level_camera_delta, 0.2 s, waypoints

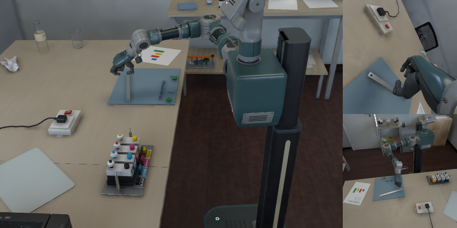R -273 887 1621, -1 96 29, -100 1 -8, 16, tips 18 25 106, 17 68 108, 7 43 74, -10 40 66, -22 40 60. Base. Camera 1768, -3 57 82, 100 5 0

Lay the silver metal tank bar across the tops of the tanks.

R499529555503499501499t500500500i500500499m500500500r500500499l500500500 B500500500
